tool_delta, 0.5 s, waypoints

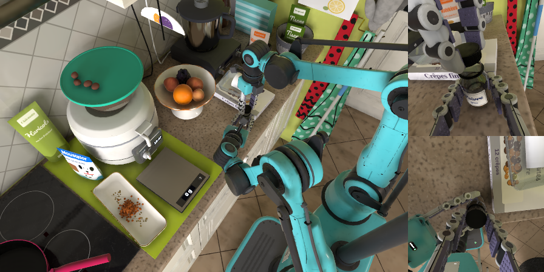R 150 836 669, 0 100 0, 85 0 53, 34. L 149 911 668, 36 37 85, 92 0 -39, 40. Camera 1848, -1 84 54, 100 2 0

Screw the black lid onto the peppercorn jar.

R500501506500500501491 L500500500501500500491
